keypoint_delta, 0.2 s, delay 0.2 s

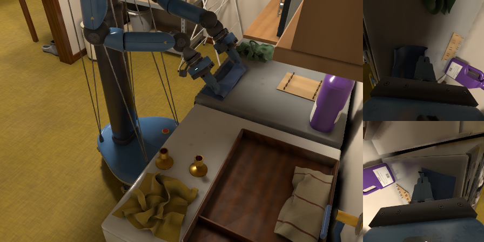R 138 718 1002, 62 72 -32, -64 70 33, 2. L 258 716 1201, 62 72 -32, 64 -70 -33, 2. Base. Camera 1610, 0 67 74, 100 0 0

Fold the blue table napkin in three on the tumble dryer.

R478512512509487494505495497 L478513511510487494506496496 B500500500
